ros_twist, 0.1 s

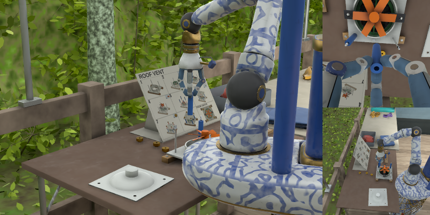R 295 -291 245, -1 -1 -100, 77 64 -1, 14, tips 0 -15 146, 14 8 147, -12 7 146. Base. Camera -105 1331 665, 29 -92 -27, -95 -30 0

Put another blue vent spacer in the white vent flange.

twist: {linear: {x: 0.110, y: 0.157, z: -0.008}, angular: {x: 0.00, y: 0.00, z: 0.00}}
gripper: {position: 0.000}
thumb: {thumb_x: 0.000, thumb_y: 0.000, thumb_z: 0.000}
index: {index_x: 0.000, index_y: 0.000, index_z: 0.000}
middle: {middle_x: 0.000, middle_y: 0.000, middle_z: 0.000}
cmd_vel: {linear: {x: 0.000, y: 0.000}, angular: {z: 0.00}}
